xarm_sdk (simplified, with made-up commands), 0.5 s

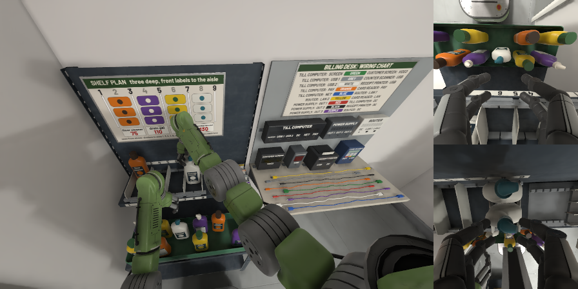R 658 76 1124, 7 -1 -100, -1 -100 1, 48, tips 18 -33 147, 18 31 146, -18 28 147, -18 -28 147. L 477 198 992, 10 0 -99, 0 100 0, 52, tips 18 34 146, 18 -34 147, -18 -35 146, -18 35 147. Base. Camera 119 -8 1696, 75 -8 -65, -11 -99 0
right.set_servo_cartesian([658.5, 75.9, 1123.9, 179.5, -3.8, -0.6])
right.set_gripper_position(324)
right.move_thumb(18.1, -33.5, 146.7)
right.move_index(18.4, 30.6, 146.4)
right.move_middle(-18.4, 28.0, 147.0)
right.move_ring(-18.4, -27.8, 146.9)
left.set_servo_cartesian([476.9, 198.3, 992.1, -180.0, 6.0, 179.8])
left.set_gripper_position(354)
left.move_thumb(18.4, 34.1, 146.3)
left.move_index(18.4, -34.4, 146.9)
left.move_middle(-18.4, -34.5, 146.4)
left.move_ring(-18.4, 34.6, 146.6)
base.move(0.0, 0.0, 0.0)

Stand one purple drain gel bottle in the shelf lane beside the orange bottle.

right.set_servo_cartesian([616.3, 75.3, 1132.5, 179.6, -3.8, -0.6])
right.set_gripper_position(300)
right.move_thumb(18.1, -30.3, 146.7)
right.move_index(18.4, 30.3, 146.4)
right.move_middle(-18.4, 29.9, 147.0)
right.move_ring(-18.4, -30.0, 146.9)
left.set_servo_cartesian([468.1, 147.7, 982.0, -179.8, 6.7, 179.3])
left.set_gripper_position(355)
left.move_thumb(18.4, 33.7, 146.3)
left.move_index(18.4, -34.2, 146.8)
left.move_middle(-18.4, -34.3, 146.4)
left.move_ring(-18.4, 34.4, 146.6)
base.move(0.1, 0.1, 0.0)
